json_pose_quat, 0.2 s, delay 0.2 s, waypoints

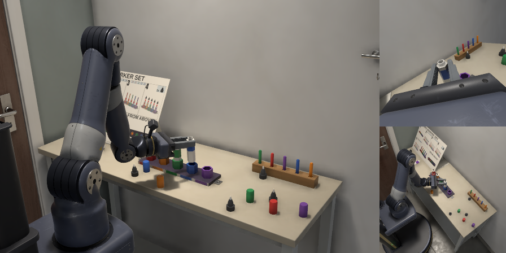R 490 -51 126, 86 -51 -9, -51 -86 0, 27. Base. Camera -555 -839 693, 74 56 -37, 59 -81 -3
{"arm": {"position": [0.490, -0.051, 0.126], "rotation": [0.179, 0.712, -0.195, 0.650], "gripper": 0.027}, "base": [0.000, 0.000, 0.000]}

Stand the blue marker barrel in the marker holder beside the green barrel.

{"arm": {"position": [0.493, -0.052, 0.120], "rotation": [0.180, 0.717, -0.198, 0.644], "gripper": 0.001}, "base": [0.000, 0.000, -0.001]}
